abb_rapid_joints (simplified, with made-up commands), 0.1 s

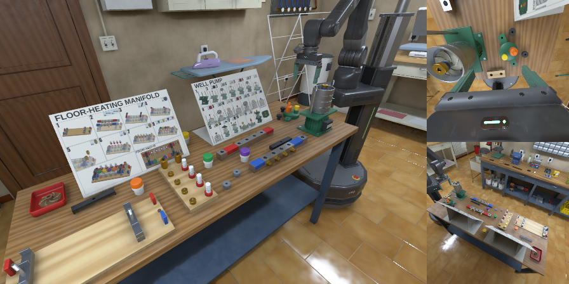R joints -30 27 95 0 57 10, 465 161 1011, 0 1 -100, 34 -94 -1, 107. Torso joints 486. Base. Camera 1131 1086 1297, -16 -84 -52, -98 21 -4
MoveAbsJ [-30.1,27.4,95.1,0.4,57.3,9.8], v10, fine, tool0;
g_MoveTo 106.9;
Set_torso [485.5];
Set_base [0.0,0.0,0.0];

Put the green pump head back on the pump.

MoveAbsJ [-27.5,31.9,98.5,-0.2,49.5,0.0], v400, fine, tool0;
Set_base [0.1,-0.1,0.0];
